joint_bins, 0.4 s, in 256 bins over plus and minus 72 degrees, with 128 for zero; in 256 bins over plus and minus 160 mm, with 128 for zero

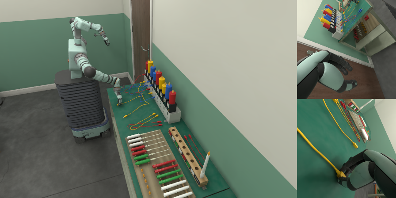R joints 27 101 -53 118 80 -100 156, 322 -556 13, -19 -11 -98, 12 -99 9, 7, tips 12 28 104, 20 47 105, 5 47 105. L joints 57 129 -48 130 156 -48 -48, 379 333 237, 18 8 -98, -42 91 0, 21, tips 13 -23 104, 20 -56 106, 5 -57 105. Torso joints 190. Base. Camera 147 -1910 1076, 25 76 -60, 95 -32 0

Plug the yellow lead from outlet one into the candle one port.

130 136 131 133 133 129 125 0 127 122 132 129 130 129 128 130 129 128 128 127 128 128 128 127 68 128 128 128 128 128 128 128 128 128 128 128 128 128
